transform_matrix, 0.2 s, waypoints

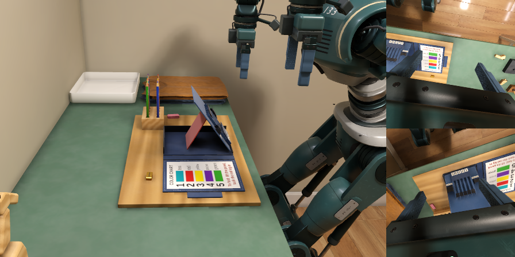R 349 47 245, 0 0 -100, 0 100 0, 110. L 273 359 329, 0 0 -100, 0 100 0, 110. Base. Camera 488 1134 545, 0 -91 -42, -100 -1 3
right matrix: -1.000 0.000 0.000 0.349 0.000 1.000 -0.001 0.047 0.000 -0.001 -1.000 0.245; gripper: 0.110
left matrix: -1.000 0.000 0.001 0.273 0.000 1.000 -0.001 0.359 -0.001 -0.001 -1.000 0.329; gripper: 0.110
base: 0.000 0.000 0.000

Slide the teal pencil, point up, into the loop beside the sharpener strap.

right matrix: -1.000 0.000 0.000 0.349 0.000 1.000 0.000 0.047 0.000 0.000 -1.000 0.245
left matrix: -1.000 0.001 0.000 0.273 0.001 1.000 0.000 0.359 0.000 0.000 -1.000 0.329
base: 0.009 0.027 0.030
